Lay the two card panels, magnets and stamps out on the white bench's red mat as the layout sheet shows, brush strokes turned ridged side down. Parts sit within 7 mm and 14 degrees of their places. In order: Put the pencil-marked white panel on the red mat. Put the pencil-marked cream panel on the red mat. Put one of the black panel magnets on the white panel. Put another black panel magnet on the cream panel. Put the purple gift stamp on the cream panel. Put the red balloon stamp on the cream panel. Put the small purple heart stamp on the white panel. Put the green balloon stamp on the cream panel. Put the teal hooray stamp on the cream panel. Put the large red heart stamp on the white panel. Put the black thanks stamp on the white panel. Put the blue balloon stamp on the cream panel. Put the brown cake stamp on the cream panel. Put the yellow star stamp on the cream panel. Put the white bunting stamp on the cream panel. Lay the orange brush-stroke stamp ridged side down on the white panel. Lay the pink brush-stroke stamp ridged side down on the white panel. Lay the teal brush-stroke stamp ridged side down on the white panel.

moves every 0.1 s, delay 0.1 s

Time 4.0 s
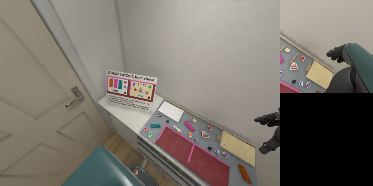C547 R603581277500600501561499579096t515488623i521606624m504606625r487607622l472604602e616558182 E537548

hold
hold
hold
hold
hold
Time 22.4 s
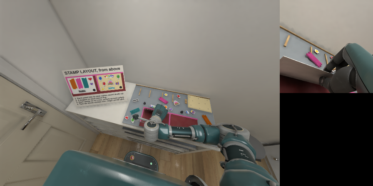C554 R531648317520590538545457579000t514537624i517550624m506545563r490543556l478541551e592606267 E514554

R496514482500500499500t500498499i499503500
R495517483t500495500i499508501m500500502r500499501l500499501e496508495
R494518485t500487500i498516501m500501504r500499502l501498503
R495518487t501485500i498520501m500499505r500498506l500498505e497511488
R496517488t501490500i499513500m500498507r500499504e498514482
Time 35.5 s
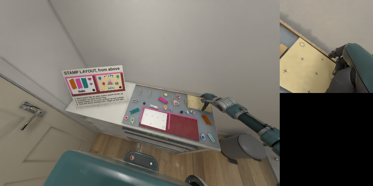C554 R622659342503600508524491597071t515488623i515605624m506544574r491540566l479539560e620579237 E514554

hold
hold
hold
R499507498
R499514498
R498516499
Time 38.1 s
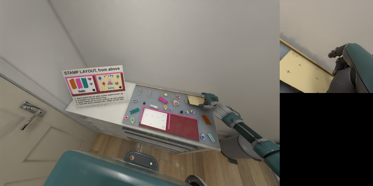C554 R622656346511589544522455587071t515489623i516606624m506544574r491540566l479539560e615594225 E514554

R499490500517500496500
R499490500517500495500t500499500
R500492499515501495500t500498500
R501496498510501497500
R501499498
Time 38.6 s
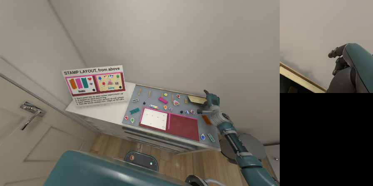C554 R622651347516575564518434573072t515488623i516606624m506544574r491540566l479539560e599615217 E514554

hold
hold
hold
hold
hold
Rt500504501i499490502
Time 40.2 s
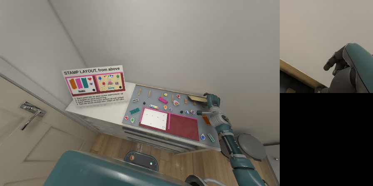C554 R623651347517574565518433571017t515521625i515563626m506543574r491540566l479539560e598616217 E514554

Rt500511500i501494500
Rt500512500
Rt500502499i500496499
Rt501505498i501492498m500500499r499501498l500500499
Rt500504500i500499500m500500501r499500500l499500500
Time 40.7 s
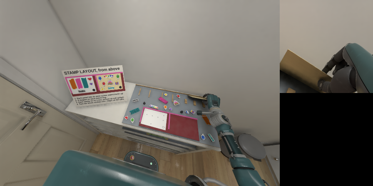C554 R623651347517574565518433571002t515532624i516555625m506543574r490540565l479539559e598616217 E514554

Rt500503500i500499500m499500500
Rt500506499i500496499m500500498r500500499l500500499
Rt500501500i500502500m500501500r500500501l501500500
R499498500m500500501r500500501
R499497501i499505501r500500501
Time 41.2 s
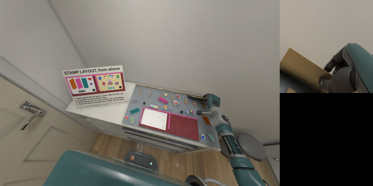C554 R623651347517574565518433572000t515535624i516556625m506544574r490540566l479539559e598616217 E514554

R499497501
R499497501
Rt500501500
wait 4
R500499499
hold
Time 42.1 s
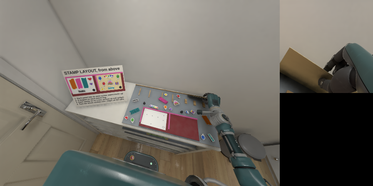C554 R623650347517574565518433572001t515535624i516558625m506544575r490540566l479539559e599615218 E514554

Rt500502500
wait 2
Ri500499500
Ri501496500
Rt500501500
Ri501495500
Ri500496500
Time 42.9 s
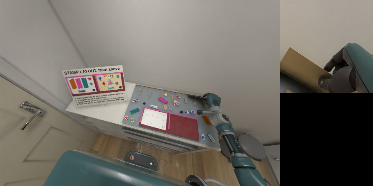C554 R623650347517574565518433572000t515535625i517555625m506544575r490540566l479539559e599615218 E514554

Rt500506498i500497498m500500499r500500499
Rt501511496i501493496m500500497r500500497l500500498
R499496498t501517494i502489494
R498492496t502518494i502489495m500500497r500500497l501500497
R496486492498500500500m500500497r500500497
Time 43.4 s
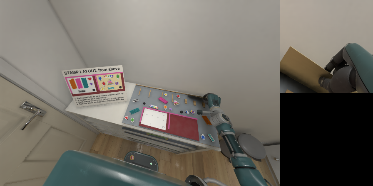C554 R623649347517574565519433572000t515538624i517549623m506544572r490540563l479539557e600614217 E514554

R495482489495500501500t501515494m500500497l501501498e528466492
R497485491495500501500m500500497r500500497l500500498e525468495
Rm500500497l500500498e512484499
Rt502514495m500500497r500501497l500500498
hold
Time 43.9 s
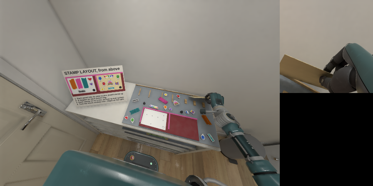C554 R622644343516578561519437575000t515539623i517549623m506545567r490540560l479539554e609604215 E514554

R498498499m500500497r500501498l500501498
R496488497497495501500
R493475495492489502500
R494474492491487502500m500500498r500501499l500501499
R495485491493489501500
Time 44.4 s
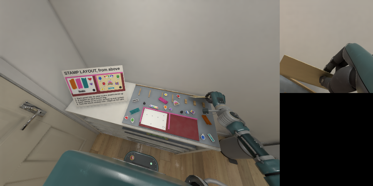C554 R620637342508583556511444582000t515539624i517549623m506545564r490541557l478541552e618586215 E514554

R493493493495490500500
R494494494496490500500r499501499
R495495494496490500500
R495495494495491501500
R495495494495491501500
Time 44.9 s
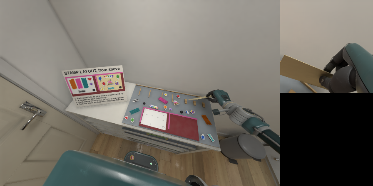C554 R618635339499587550497450587000t515539624i517549623m506545563r490542556l478541551e623572218 E514554

R494495493496490500500
R493497492496489500500
R493497492496489500500
R493497492496488499500
R492498493496488499500e501490506
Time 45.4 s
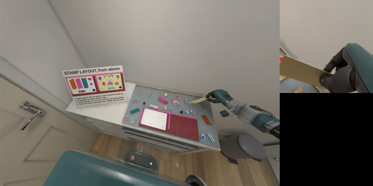C554 R615633335490590542481457588000t515539624i517549623m506545563r490542556l478541551e625562221 E514554

R492498493496487499500e501491507
R488497489495480498500e501492510
R483496484493471497500
R481496481493466497500
R480497481494465497500
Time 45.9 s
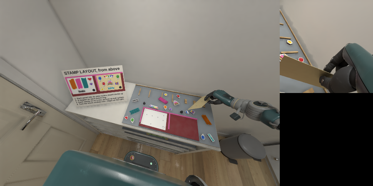C554 R609632329481594528448466578000t515539624i517549623m506545563r490542556l478541551e625558226 E514554

R480498481496465497500
R479498481497465497500
R479499480498465497500
R478499481499464498500t503514495r500501500e496500528
R478499481499464499500e495500530
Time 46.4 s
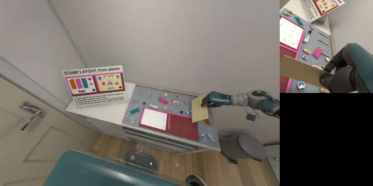C554 R599632318476597508409475534000t515539624i517549623m506545563r490542556l478541551e624558237 E514554

R478499481499465500500e494501528
R478499480499465501500e493501527
R477500480499464502500
R477501481499464502500
R477502481498465502500
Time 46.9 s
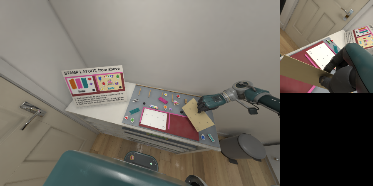C554 R589632307477597490407475474000t515539624i517549623m506545563r490543556l478541551e621557250 E514554

R477502481497465502500
R477503480497464502500
R478505481496465502500e486502529
R479508482495468502500e485502528
R483512486495474501500
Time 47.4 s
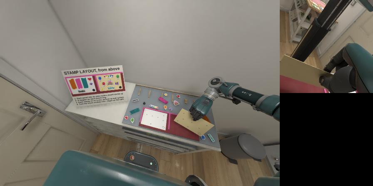C554 R579634297486595472440469426000t515539624i517549623m506545563r490543556l478541551e615558264 E514554

R487517489496480501500
R492518493497489501500
R496517497
R499510499
hold
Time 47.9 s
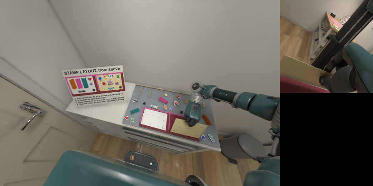C554 R576642293492593464460464416000t515539624i517549623m506545563r490543556l478541551e611563270 E514554

hold
hold
R498501500501500499500
R499503501502500499500
R499505501
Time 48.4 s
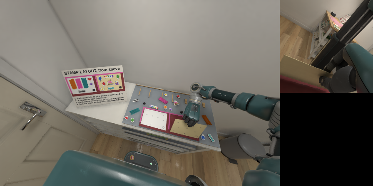C554 R576644294493594466460466415000t515539624i517549623m506545563r490543556l478541551e611563270 E514554

R499505501499500500500
R499505501498500500500
R499504501498500500500
R499502501
hold
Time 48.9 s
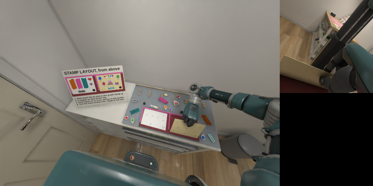C554 R576645295492593463460464416000t515539624i517549623m506545563r490543556l478541551e609565272 E514554

hold
hold
R499501499502502504500t502507498i501494498
R499503502503504507500t500499500i500499500
R500506506503503506500i500501500
R501510511t500499500i500502500
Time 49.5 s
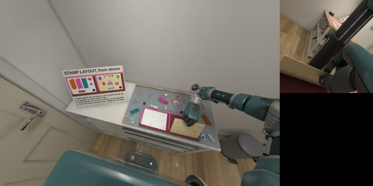C554 R576646296486593466459463416000t515537624i517550624m506545563r490543556l478541551e610567271 E514554

R501512515t500499500i500503500
R502515516t500498500i499503500
R503517515t500491500i498512501m500499504r500499502l500499501
R503518513t500486500i498519501r500498506l501498505
R502519511t500487499i498520500m500498505r500499505l500499504
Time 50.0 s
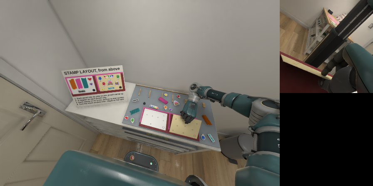C554 R578655304484593467460463416009t515528624i516562625m506544566r490542559l478540553e603573278 E514554

R501518508t500495500i499508501m500500506
R501514506i500500501m500500505r500500502l500500502
R500509505t500502501m500501505r500500502
R501504506t500502500m500500502r500500502
R501501507m500500502r500500502l501500502
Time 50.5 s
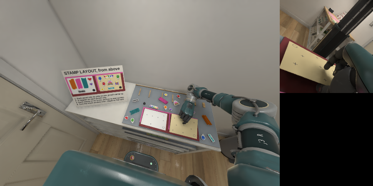C554 R579661308484593467460463416018t515523625i515570626m506543573r490541563l478540557e597579282 E514554

R501500508r500500502
R501499509
R501499509r500499501l500500501
R501498508
R501494507r500499501
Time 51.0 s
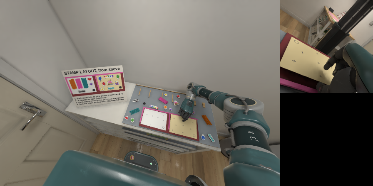C554 R580661313484593467460463416017t515525624i515570626m506543574r490541565l478540559e592581285 E514554

R501490506501500499500
R500484503507500496500
R498480499514500492500
R498483497513500494500
R498492497507500497500
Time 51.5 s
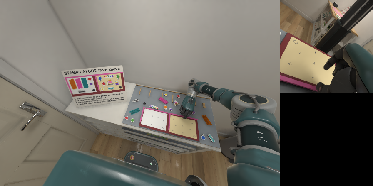C554 R581655315491597479458477412017t515525624i515570626m506543574r490540566l478540559e601570280 E514554

hold
hold
R498499497500507500500i500498500e504497496
R497499492500515500500t500506500i500492500
R498500487501524499500t500508500i500491500
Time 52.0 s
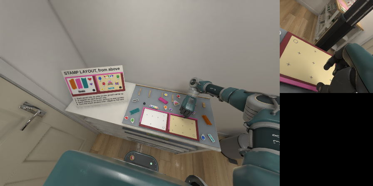C554 R581654314491598483449481416014t515526624i515568626m506543574r490540566l478540559e604568277 E514554

R497501484502531499500t501505499i501494498r500500499
R496501483502536498500t500501500i500497499r501500500
R495500483502537498500t500503500i500497500r501500500
R494499483502538498500t500502501i500499501r500500501
R494499482501538498500t500504500i500498500r499500500
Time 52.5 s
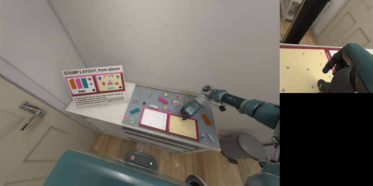C554 R578655307487599494409486461004t515533624i516560625m506543574r491540566l478540559e618566256 E514554

R495499482501539498500t500504499i500496499
R495499483501538498500t501510497i502489497m500500498r500500497l501500498
R495499483500538498500t500501500i500499500m500501500r501500500l501499500
R495500483500538497500t500505499i500496499m500500499r500500499l500500499e508487454
R495500483499538497500t499497501i499503501m500500501r500500501l500500501
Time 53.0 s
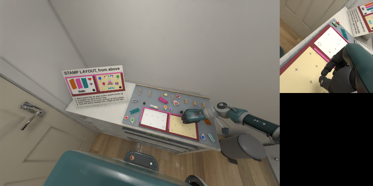C554 R576655299489599502403489521000t516538623i517554624m506544573r491540565l479539559e625561231 E514554

R494499484499536497500t499497501i499504501m500500501l500500501
R495499487499529498500r500500501
R496499491500521499500t500498501
R497499494500516499500
R496499494499514499500
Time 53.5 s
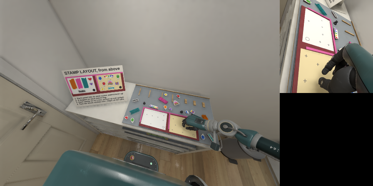C554 R575655294495600505426493567000t515535624i516558625m506544574r490540566l479539559e625558218 E514554

R496499493499514500500
R496500493499514500500
R497500495500511499500e498506487
R498499498
hold
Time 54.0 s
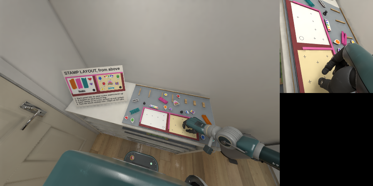C554 R574654291497600506442493581000t515535625i516558625m506544574r490540566l479539559e625558213 E514554

R498499500
hold
hold
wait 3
R497500500
R495499500501500501500
